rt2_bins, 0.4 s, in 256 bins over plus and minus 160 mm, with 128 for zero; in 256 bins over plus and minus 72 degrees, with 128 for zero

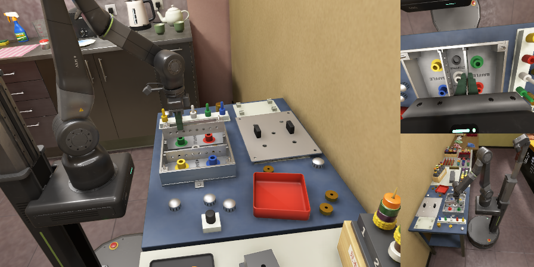R 373 94 103, 0 0 -100, 0 100 0, 4. Base. Camera 438 -750 608, 0 84 -54, 99 -7 -10

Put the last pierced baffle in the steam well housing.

0 129 128 119 128 128 128 255 128 128 128
